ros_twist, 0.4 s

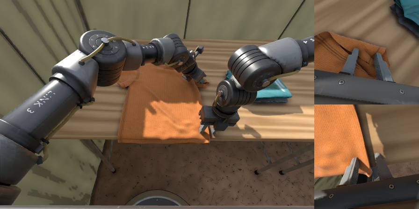R 391 -190 794, 0 8 -100, -1 -100 -8, 36. L 670 -202 802, 37 -53 -76, -83 -56 0, 35. Base. Head 0 52. Camera 125 0 1291, 62 0 -79, 0 -100 0

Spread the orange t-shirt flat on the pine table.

right_twist: {linear: {x: -0.001, y: 0.010, z: 0.002}, angular: {x: 0.01, y: -0.02, z: 0.00}}
right_gripper: {position: 0.017}
left_twist: {linear: {x: 0.002, y: -0.001, z: -0.003}, angular: {x: 0.00, y: 0.00, z: 0.00}}
left_gripper: {position: 0.015}
cmd_vel: {linear: {x: 0.000, y: 0.000}, angular: {z: 0.000}}
head: {pan: 0.00, tilt: 0.00}
